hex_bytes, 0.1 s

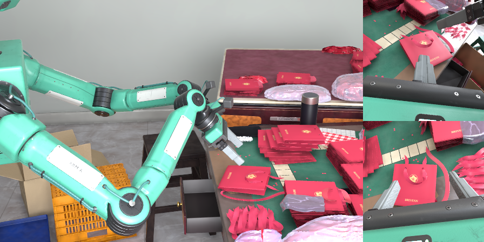R 156 660 1320, 68 73 -2, -7 4 -100, 98. L 125 675 1477, 53 46 -71, -80 0 -60, 0. Camera 1549, -1 39 92, 100 2 0

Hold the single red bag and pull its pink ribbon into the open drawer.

7DD76C8CA79577783F1BF7C17EE8DA8237AF7DDFF2
